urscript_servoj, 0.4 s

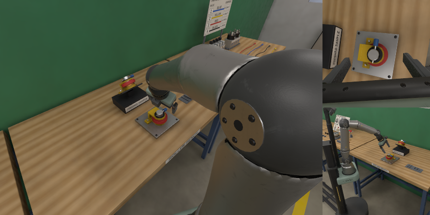R joints 6 0 11 121 -22 36 70, 501 -11 158, 43 -19 -88, -71 -67 -21, 110. Torso joints 454. Base. Head -15 42. Camera 13 128 593, 72 -20 -67, -26 -96 0
servoj([0.1020, -0.0044, 0.1859, 2.1073, -0.3860, 0.6352, 1.2153])
rq_move(1)
set_torso([0.454])
set_base([0.000, 0.000, 0.0000])
set_head([-0.2665, 0.7316])

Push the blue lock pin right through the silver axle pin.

servoj([0.1320, -0.0440, 0.1259, 2.0683, -0.0168, 0.7196, 0.7220])
set_base([0.000, 0.000, 0.0001])
